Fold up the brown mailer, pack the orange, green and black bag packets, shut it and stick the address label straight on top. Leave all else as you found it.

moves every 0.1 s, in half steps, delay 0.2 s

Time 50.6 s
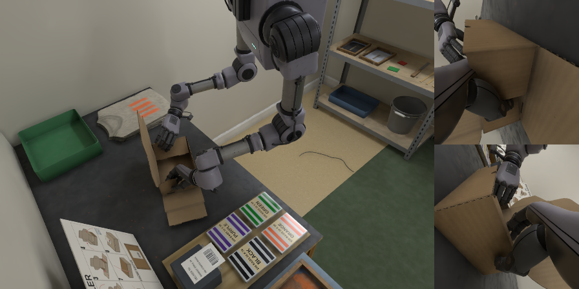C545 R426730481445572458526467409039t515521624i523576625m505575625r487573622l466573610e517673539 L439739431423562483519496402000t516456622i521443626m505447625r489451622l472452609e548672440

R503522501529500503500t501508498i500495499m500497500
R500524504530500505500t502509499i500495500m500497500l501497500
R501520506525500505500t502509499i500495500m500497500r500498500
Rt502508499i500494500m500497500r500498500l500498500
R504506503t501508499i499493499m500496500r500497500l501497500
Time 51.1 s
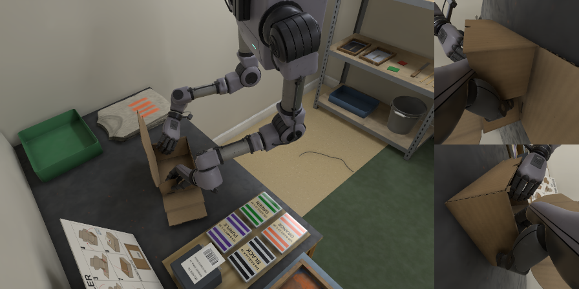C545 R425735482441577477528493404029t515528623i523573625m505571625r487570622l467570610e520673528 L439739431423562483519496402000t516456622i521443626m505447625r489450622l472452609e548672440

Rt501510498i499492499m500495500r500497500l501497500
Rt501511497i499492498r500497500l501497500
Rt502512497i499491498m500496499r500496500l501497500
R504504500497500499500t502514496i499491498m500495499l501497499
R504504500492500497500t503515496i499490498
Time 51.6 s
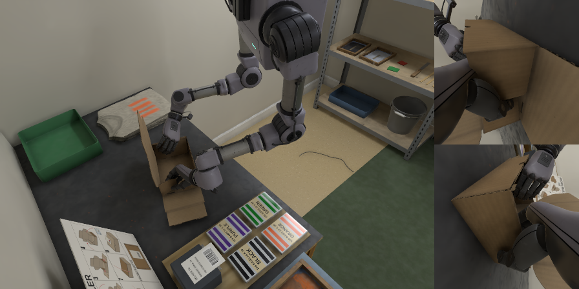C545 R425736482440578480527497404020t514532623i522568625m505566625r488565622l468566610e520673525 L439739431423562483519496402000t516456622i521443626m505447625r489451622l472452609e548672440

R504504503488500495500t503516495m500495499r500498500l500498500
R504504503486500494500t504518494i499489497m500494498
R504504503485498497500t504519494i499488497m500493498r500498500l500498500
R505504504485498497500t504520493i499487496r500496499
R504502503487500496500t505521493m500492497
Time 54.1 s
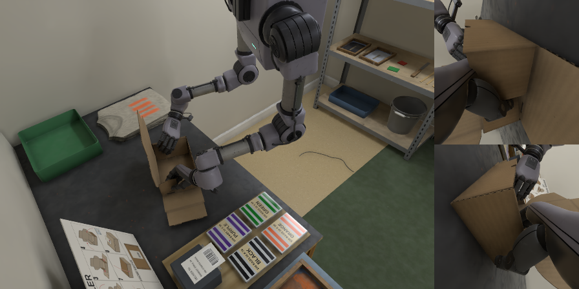C545 R425736483443576469527481406035t515523624i523574626m505572626r487571622l467571609e518673533 L439739431423562483519496402000t516456622i521443626m505447625r489450622l472452609e548672440

R503502496518500504500i500498499
R504500494521500505500m500498499
R503500496518500504500i500498500
Rm500499500
R500502500504500500500i500498500m500501500
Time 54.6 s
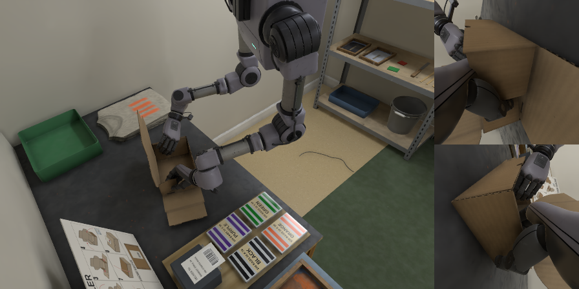C545 R425736482441577478528493404034t515523624i523574625m505570625r487571622l467571609e520673528 L439739431423562483519496402000t516456622i521443626m505447625r489450622l472452609e548672440

hold
Rt500503500i500501500m500497500r500496499l501497500
Rt500505500m500496500r501494499l501495500
Rt500505500m500495500
R503500501t500505500i500501501m500501500r500496500l501496500
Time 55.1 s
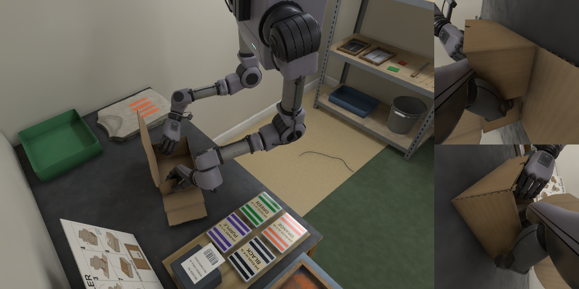C545 R425736482440578480528497404032t515525624i523574625m505569625r487569622l467569609e520673525 L439739431423562483519496402000t516456622i521443626m505447625r489450622l472452609e548672440

Rt500505500m500501500r500496500l501496500
Rt501502499i500499500m500498499r500501500l500501500
Rt502516495i499491498m500492498
Rt503529488i499483496m500489496
Rt504535484i499482495m500488496r500496499
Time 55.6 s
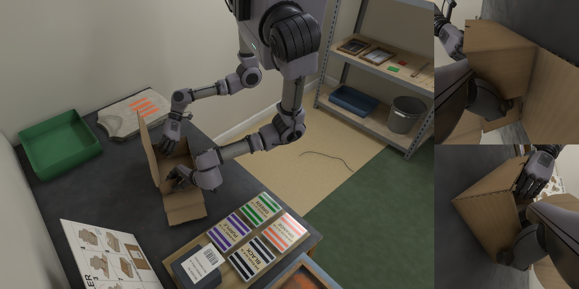C545 R425736482440578480528497404028t515529624i523574626m505569625r488564621l468565609e520673525 L439739431423562483519496402000t516456622i521443626m505447625r489450622l472452609e548672440

Ri499488496r500496499
R505502497497500499500t505532485i499486496m500489496l500498500
R504502498492500497500r500497500
R504502500487500497500
R504500500487500496500r500497499
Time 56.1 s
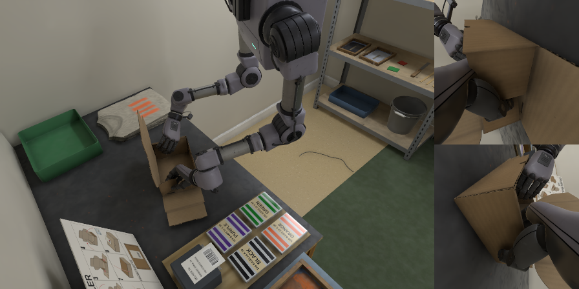C545 R425736483440578480528496404017t514534623i522568624m505565624r488563621l468566609e520673526 L439739431423562483519496402000t516456622i521443626m505447625r489451622l472452609e548672440

R504502500486500494500
R503502501484500495500
R503500501487500496500
R504500498492500497500
Rt507528487i499490497m500488496r500494498
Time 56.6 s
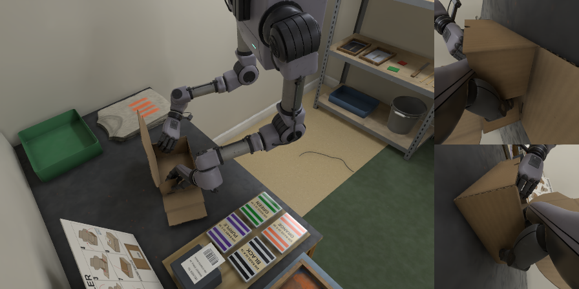C545 R425736483443577470527484405014t513536622i522566624m505565625r488564621l468565609e518673532 L439739431423562483519496402000t516456622i521443626m505447625r489451622l472452609e548672440

Rm500489496
hold
hold
R507500496498502505500t505519492i500495498m500494497r500496499
R509500495498502510500t501505499i500499500m500499500r500499500
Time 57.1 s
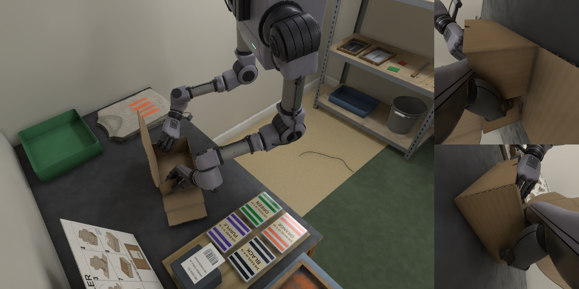C545 R425736483443576469527482405011t513537622i522563624m505563625r488564621l468565609e517673534 L439739431423562483519496402000t516456622i521443626m505447625r489451622l472452609e548672440

R509500495499502507500t500499500i500501500m500501500r500501500
R505500497i500501500l500501500
Rt500500499i500502500m500501500r500502500l500502500
Rm500501500
Ri500500501m500501500
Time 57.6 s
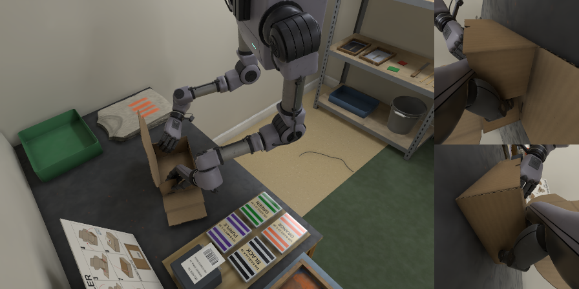C545 R426736483439573470527483405017t513533623i522565624m505564625r488565621l468566609e520673533 L440739431423562483518496402000t516456622i521443626m505447625r489451622l472452609e548672440

Rt502496502i500501502m500497501r500497500l501496500
Ri500499502m500496501r500496500
Ri500497500m500495500l501496500
Ri499494499r500496500l501496500
Ri499494500m500498499r500496500l501496500
Rt501503499i500499500m500498499r500495500l501496500
Rt501512497i500496498m500496498r500499500
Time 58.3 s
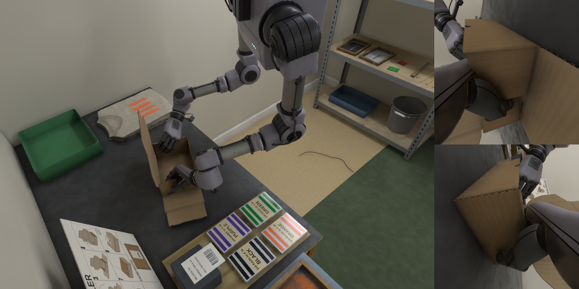C545 R426736483439573469527483405018t515529625i522563625m505562626r488561621l469561609e520673533 L440739431423562483518496402000t516456622i521443626m505447625r489450622l472452609e548672440

Rt503524492i499490496m500493497r500497499
Rt504534484i499483493m500489495r500494498l500497499
Rt505535484i499482493m500489495
Rm500488495
Rr501493498l500497499
Rl500497499
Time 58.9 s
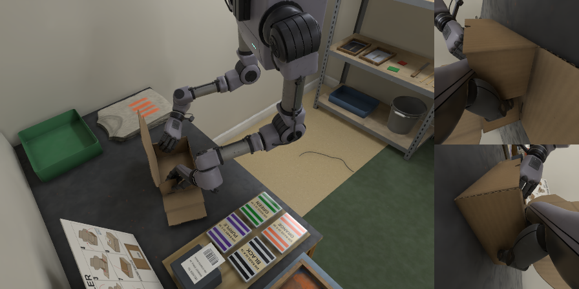C545 R426736483439573470527483405011t515534624i522560625m505560625r488560622l469559609e520673533 L440739431423562483518496402000t516456622i521443626m505447625r489450622l472452609e548672440

Ri499485494m500490496l500497499
hold
hold
R502508499503500501500t504529487i499488495m500492496l500498500
R502514499505500502500t503526489i499490496m500493497l500498500
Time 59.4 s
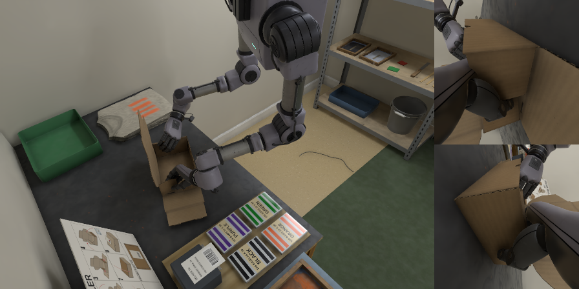C545 R426736483439573470527483405010t515534624i521558624m505559625r488559622l469559609e520673533 L440739431423562483518496402000t516456622i521443626m505447625r489450622l472452609e548672440

R504520500507502501500t503524490i499491497r500495498l500498500
R504526500509502500500t503522491i499492497m500494497
R507532501511500499500m500494498r500497499l500499500
R507536501511500499500t504521492m500494498
Rt505519493m500494498r500497499
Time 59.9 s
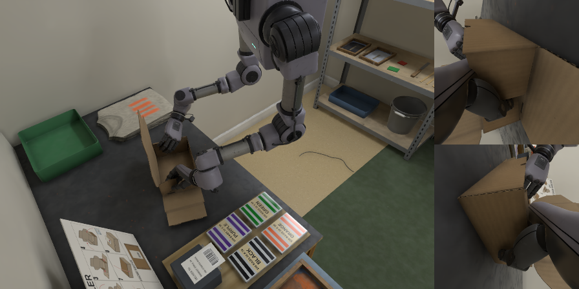C545 R426737483437573474527489404010t513535623i522559624m505559625r488559621l470558609e521673531 L439739431423562483518496402000t516456622i521443626m505447625r489450622l472452609e548672440

hold
Rt506519494i499491497l500499500
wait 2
R505518502498500496500t503510497i500496499m500497499r500499500
R505510502494500496500t500501500i500500501m500500501r500500501l500501500
R505504502494500496500t500500499i500501500m500501500r500501500
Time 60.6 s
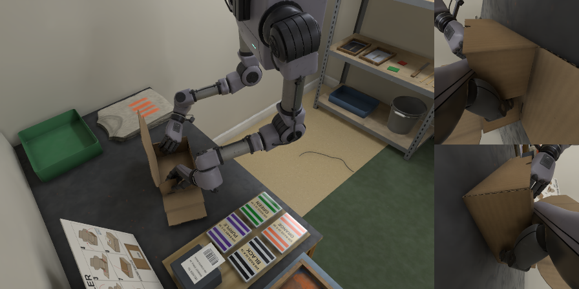C545 R426739483437574476527492404011t511534623i522560624m505560625r488559621l470558609e521673529 L439739431423562483518496402000t516456622i521443626m505447625r489450622l472452609e548672440

R504498503492502497500t501500500l500501500
R504490503489502497500t501500499i500501499m500501499r500501499l500501500
R504486503491500496500t501500500i500502500m500501500r500501500l500502500
R502490504495500498500t500498500i500503500m500503500r500503500l499503500
Rt500498500i500501500
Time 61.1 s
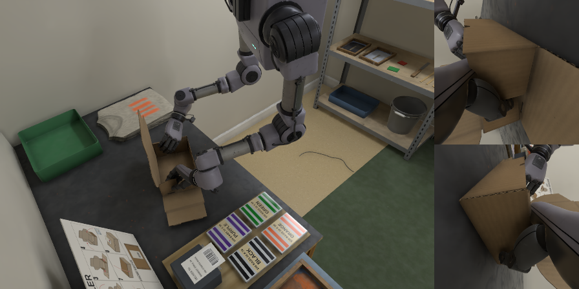C545 R426737483439574471526484405015t511531623i522562624m505562625r488561622l469561610e521673532 L440739431423562483518496402000t516456622i521443626m505447625r489450622l472452609e548672440

Ri500501500m500503500
Rt501499500m500502500r500502500l500502500
Rt504502501i500502500m500496500r500496500l501495500
Rr500495500
Rm500498500r500494500l501494500
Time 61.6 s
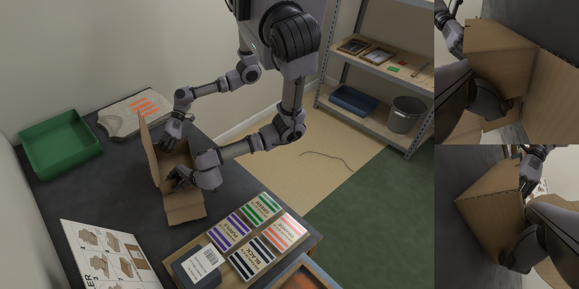C545 R426736483439573470526483405021t512529623i522565625m505566625r488564622l468564610e521673533 L440739431423562483518496402000t516456622i521443626m505447625r489450622l472451609e548672440

Rt501503501i500502501m500501500r500500499l500498500
Rt502511497i500495499m500496498r500497499l500502499
Rt503525491i499487497m500491497r500495498
Rt504534483i499482494m500487495l500501500
Rt504531485m500490496r501493498l500497499
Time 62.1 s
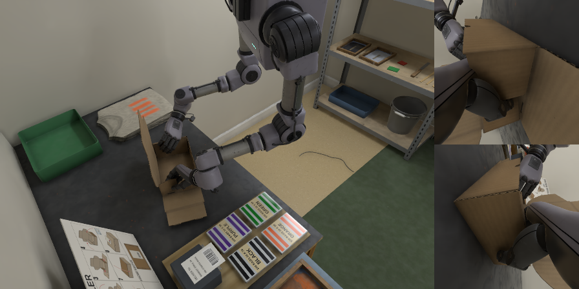C545 R426736483439573470526483405016t515533624i522564625m505563625r488562622l469561609e521673533 L440739431423562483518496402000t516456622i521443626m505447625r489450622l472451609e548672440

Rt505532485i499486495m500489496
Rm500489496l500495499
Rl500497500
Rt505532484i499489496
hold
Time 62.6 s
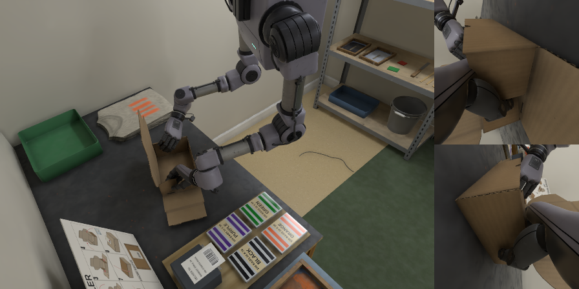C545 R426736483439573470526483405009t514535623i522559624m505560625r488560622l469561609e521673533 L440739431423562483518496402000t516456622i521443626m505447625r489450622l472451609e548672440

Rr500494498l500496499
hold
R504504498t504528488i499491497m500492497
R504510498t504525489i500493497m500493497
R504518500t504523491i500494498r500495498
R504524500t504521491i500495498m500494497
R505530502t504521492i500494498m500494498r500497499l500499500
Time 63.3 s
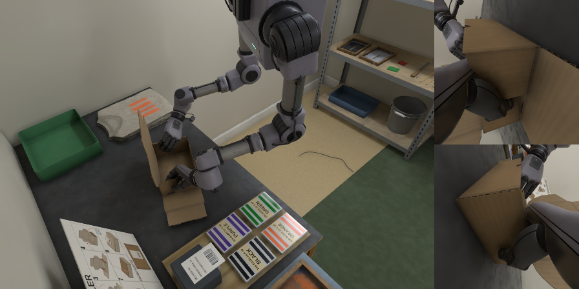C545 R426736483438573470526483405009t514535623i522559624m505560625r488560622l469561609e521673533 L440739432423562483518496402000t516456622i521443626m505447625r489450622l472451609e548672440

R507536501t504520493
R507534501t505518493i500494498m500494498r500497499
Rt506518494
Ri500494498
hold
